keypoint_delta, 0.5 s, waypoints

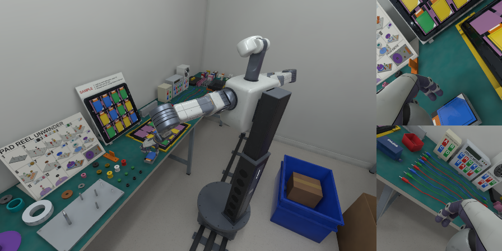R 410 683 1507, 0 100 0, -86 0 51, 64, tips 15 7 125, 24 86 126, 7 86 125, -10 40 66, -21 39 60. L -190 799 865, -1 100 -2, 96 1 -28, 67, tips 15 -6 125, 24 -88 126, 6 -88 125, -10 -40 66, -22 -39 59. Base. Camera 854, 4 55 83, 100 -6 0

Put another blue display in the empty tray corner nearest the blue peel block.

R500500500504500497496500502t500499500i500500500m500500500r500500499l500500500 L500528501504500499495500501t500500500i500499500m500500500r500500500l500500500 B500500500
